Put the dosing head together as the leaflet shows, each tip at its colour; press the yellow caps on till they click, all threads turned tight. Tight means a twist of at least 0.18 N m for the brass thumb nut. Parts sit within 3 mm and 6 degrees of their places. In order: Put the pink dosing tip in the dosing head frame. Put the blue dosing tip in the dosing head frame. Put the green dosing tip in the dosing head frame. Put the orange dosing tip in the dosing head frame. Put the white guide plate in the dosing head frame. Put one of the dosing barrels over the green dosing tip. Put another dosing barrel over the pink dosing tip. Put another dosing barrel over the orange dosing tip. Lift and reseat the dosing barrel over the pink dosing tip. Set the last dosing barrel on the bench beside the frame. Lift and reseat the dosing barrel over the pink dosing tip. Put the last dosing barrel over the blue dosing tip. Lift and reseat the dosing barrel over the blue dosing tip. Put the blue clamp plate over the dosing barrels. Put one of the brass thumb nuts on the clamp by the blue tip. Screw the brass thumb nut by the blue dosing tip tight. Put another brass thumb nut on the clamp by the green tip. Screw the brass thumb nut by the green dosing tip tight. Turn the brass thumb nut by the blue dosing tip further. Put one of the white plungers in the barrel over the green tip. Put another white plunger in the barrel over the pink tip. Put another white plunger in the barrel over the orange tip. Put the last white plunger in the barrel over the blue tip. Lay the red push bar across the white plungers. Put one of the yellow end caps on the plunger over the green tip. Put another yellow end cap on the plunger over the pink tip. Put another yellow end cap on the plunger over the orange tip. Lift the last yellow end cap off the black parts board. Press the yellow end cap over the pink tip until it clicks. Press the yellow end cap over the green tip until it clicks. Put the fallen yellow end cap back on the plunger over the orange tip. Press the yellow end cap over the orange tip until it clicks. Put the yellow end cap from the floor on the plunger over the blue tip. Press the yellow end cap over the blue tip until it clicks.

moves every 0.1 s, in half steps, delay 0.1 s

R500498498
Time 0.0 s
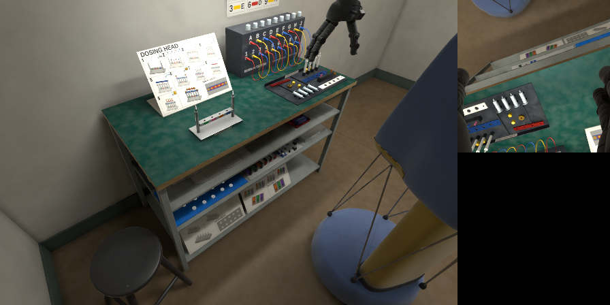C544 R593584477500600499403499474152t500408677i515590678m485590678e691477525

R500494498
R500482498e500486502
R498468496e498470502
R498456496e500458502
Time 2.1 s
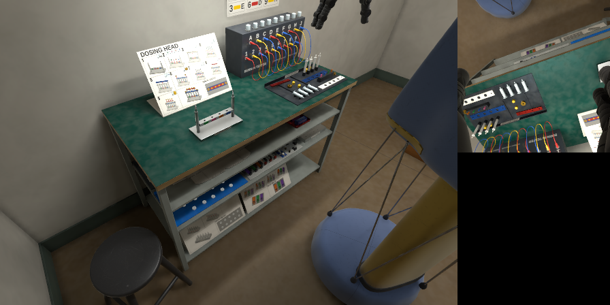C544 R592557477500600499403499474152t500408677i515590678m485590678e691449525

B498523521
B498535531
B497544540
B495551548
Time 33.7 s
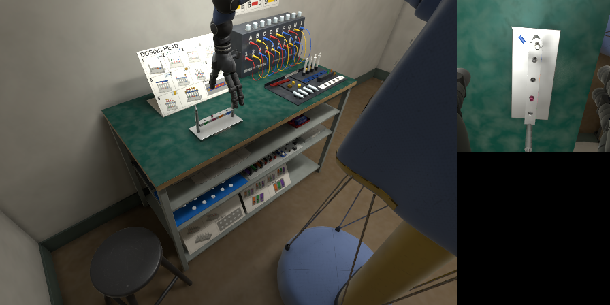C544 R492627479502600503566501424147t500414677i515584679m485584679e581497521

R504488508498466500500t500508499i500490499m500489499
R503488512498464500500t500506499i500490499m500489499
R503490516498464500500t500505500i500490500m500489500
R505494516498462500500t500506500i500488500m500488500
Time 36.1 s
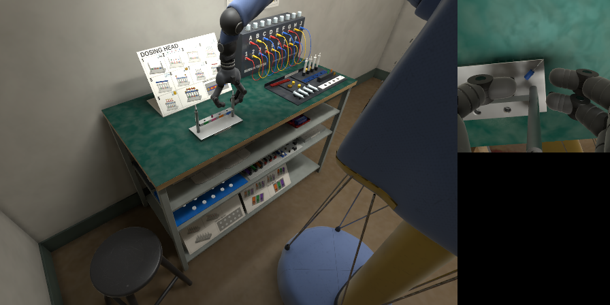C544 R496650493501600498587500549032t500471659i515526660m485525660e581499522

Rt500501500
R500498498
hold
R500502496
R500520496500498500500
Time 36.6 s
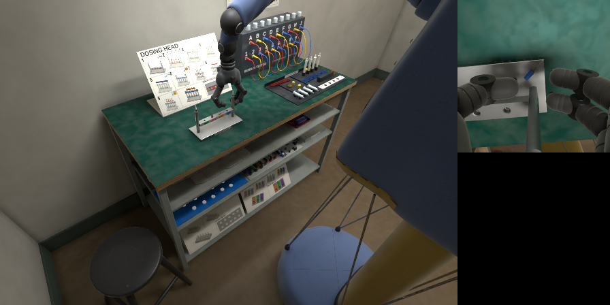C544 R496650493501600498587500549031t500472659i515526660m485525660e581499522

R500534496
R500534496
R500530498
R500524496
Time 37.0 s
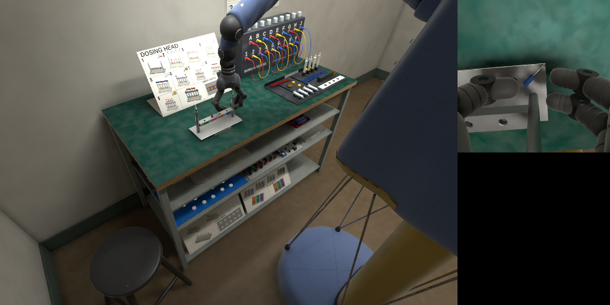C544 R496657492501600498587500549031t500472659i515526660m485525660e579505523

R500514496e499528510
R500508498e503532514
R500506498e505528514
Re502518508
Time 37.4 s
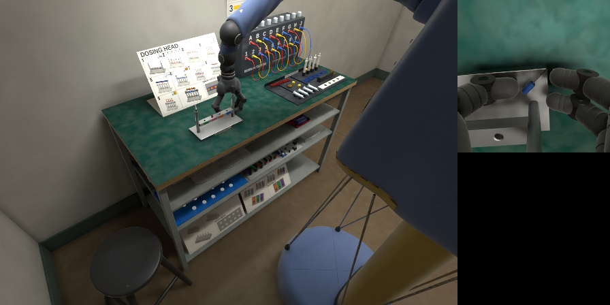C544 R496661492501600498587500549031t500472659i515526660m485525660e579510525

hold
hold
hold
hold
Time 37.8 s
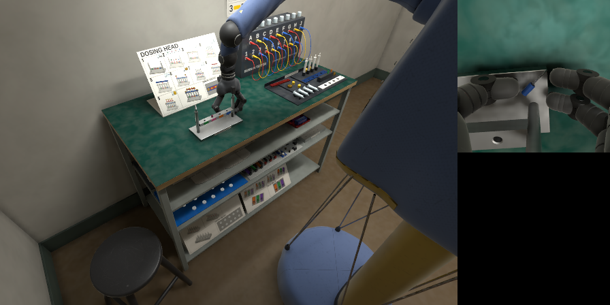C544 R496661492501600498587500549031t500473658i515526660m485525660e579510525

hold
Rt500505500i500495500m500495500
hold
Ri500495500m500495500
Rt500503500i500495500m500495500
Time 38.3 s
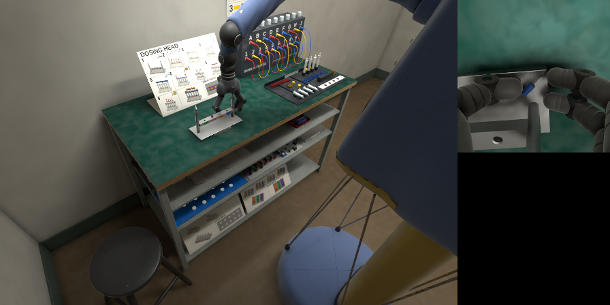C544 R496661492501600498587500549022t500477658i515522660m485521660e579510525

Ri500500499m500495500
Rt500503500m500495500
Rt500503500i500501500m500495500
Rt500504500m500495500
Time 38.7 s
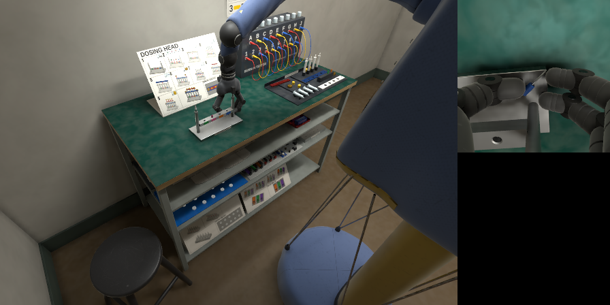C544 R496661492501600498587500549016t500480658i515522660m485515660e579510525

Rt500504500m500495500
Rm500495500
Rt500503500m500495500
Rt500503500m500496500
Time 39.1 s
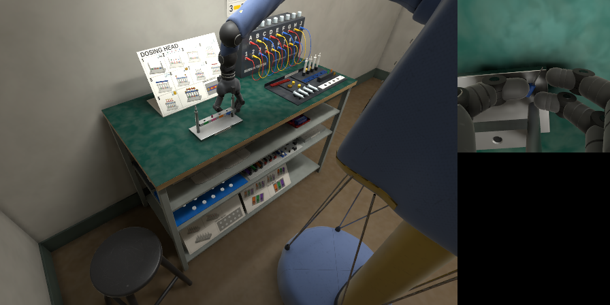C544 R496661492501600498587500549009t500484659i515522660m485510660e579510525

Rt500504500m500497500
hold
Rt500504500
Rt500499499i500499499m500499499
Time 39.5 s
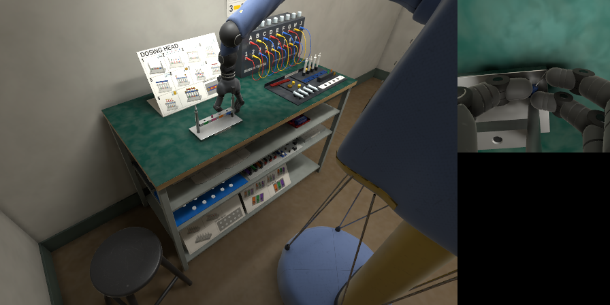C544 R496661492501600498587500549005t500487659i515522660m485508660e579510525

R500498498t500501498i500497499m500497498
hold
hold
hold
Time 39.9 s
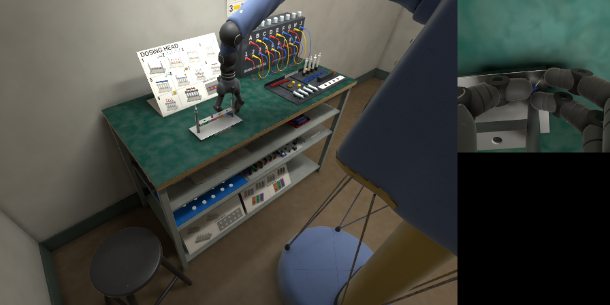C544 R496661492501600498587500549004t500487658i515520659m485507660e579510525

Rt500502499
hold
hold
R500494496
R500488496
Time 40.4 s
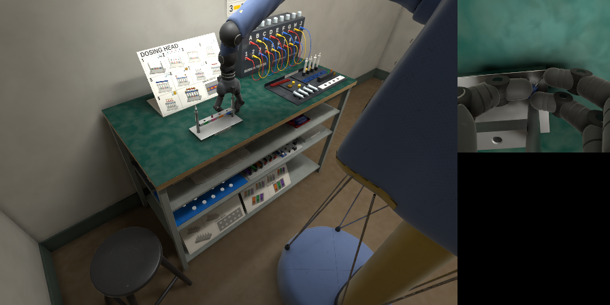C544 R496661492501600498587500549004t500487658i515520659m485507660e579510525

R500484498
R500480498
R500476498
R500472498
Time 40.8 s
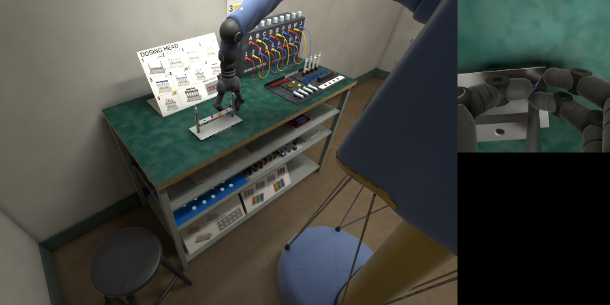C544 R496657492501600498587500549004t500487658i515520659m485507660e581507525

R500468498
R500466498
R498476498
hold
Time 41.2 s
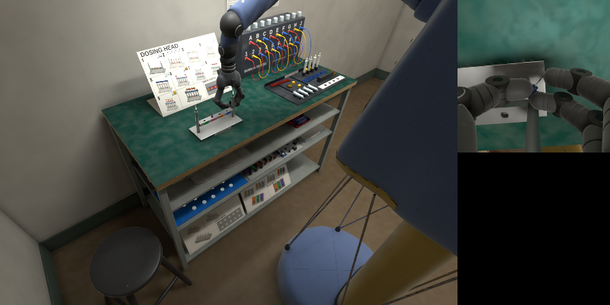C544 R496651492501600498587500549004t500487658i515520659m485507660e582504525

hold
hold
Ri500502499m500497499
hold
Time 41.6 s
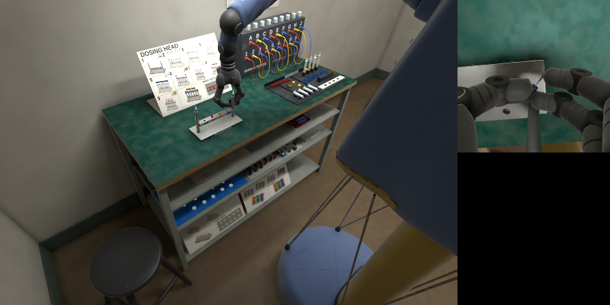C544 R496651492501600498587500549004t500487658i515520659m485507660e582504525

Ri500504501
Ri500504502
Ri500504502
Ri500504501
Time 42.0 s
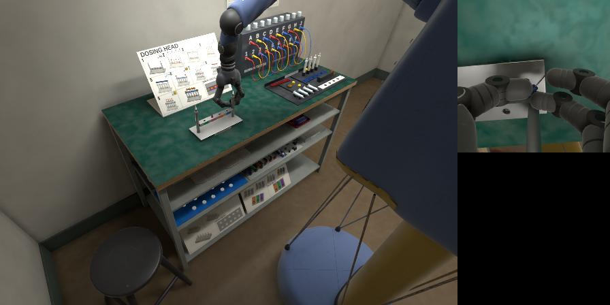C544 R496651492501600498587500549006t500487658i515524660m485507660e582504525

Ri500504501
Ri500504501
Ri500504501
Ri500504501
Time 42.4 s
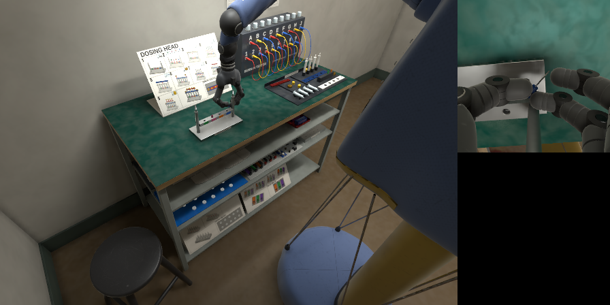C544 R496651492501600498587500549008t500487658i515528661m485507660e582504525

hold
hold
Ri500498501
Ri500504501
Ri500501501
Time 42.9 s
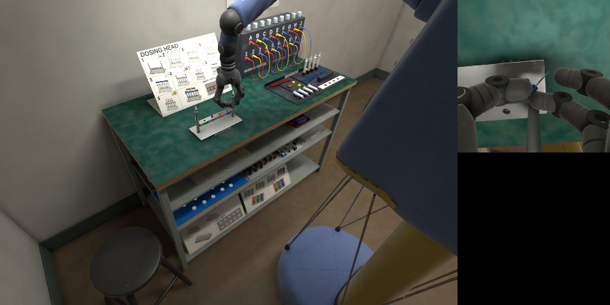C544 R496651492501600498587500549009t500487658i515531663m485506660e582504525

Ri500501501
hold
Ri500500501
hold
Ri500501501
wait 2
Ri500498501
Ri500504501
Ri500501501
Ri500502501
hold
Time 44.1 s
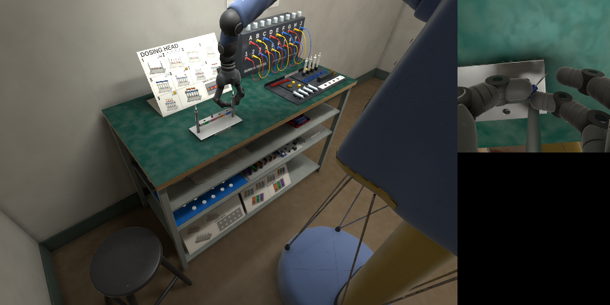C544 R496651492501600498587500549012t500487658i515536667m485506660e582504525

Ri500501501
hold
Ri500501501
hold
hold
Ri500500501
Ri500504501
Ri500501501
Ri500501501
Ri500500501
Ri500501501
hold
Ri500501501
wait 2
Ri500503501
Ri500504501
Ri500504501
Ri500505501
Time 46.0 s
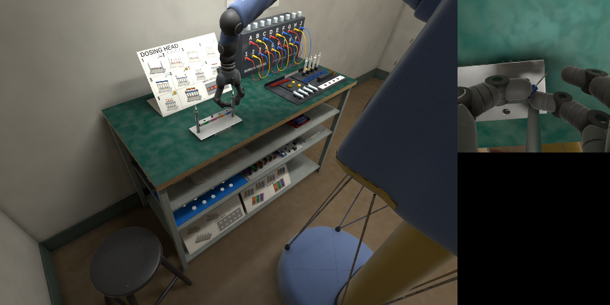C544 R496651492501600498587500549015t500487658i515542670m485506660e582504525

Ri500505501
hold
Ri500505501
hold
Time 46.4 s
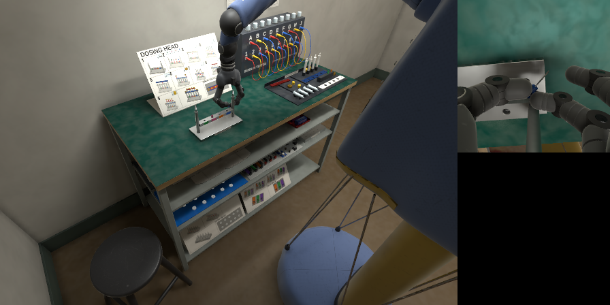C544 R496651492501600498587500549018t500487658i515547672m485506660e582504525

Ri500505501
Ri500505500
hold
hold
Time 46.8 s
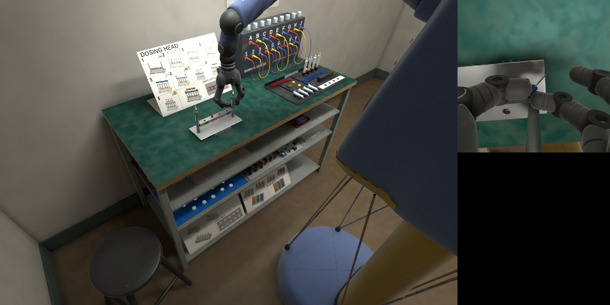C544 R496651492501600498587500549020t500486658i515553672m485506660e582504525

R496492500
R492482504500500502500
R488464507498502504500
R485448509496508508500
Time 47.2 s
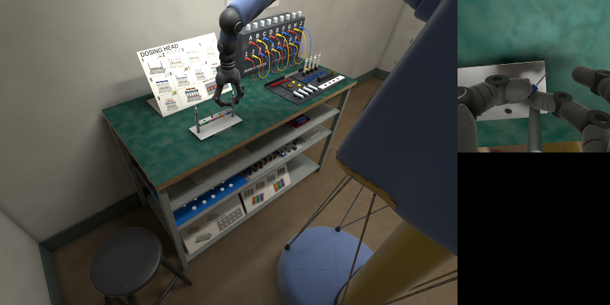C544 R495648493500600498587501549021t500486658i515554672m485506660e584502526

R490440507491514516500
R496440502487518521500e575492550
R500446500485522523500
R500450498483522523500
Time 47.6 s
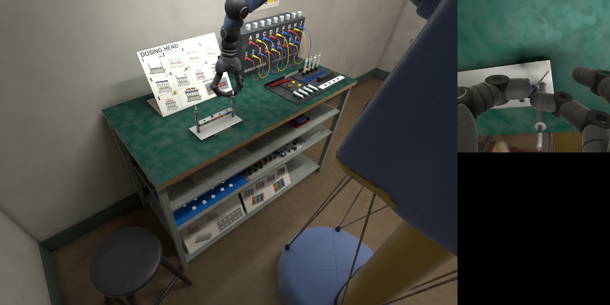C544 R493636495487599491591516538021t500486659i515554672m485506660e599499535

R498454496483520523500
R498456496481520523500
R500456494479520521500
R500458494479520521500
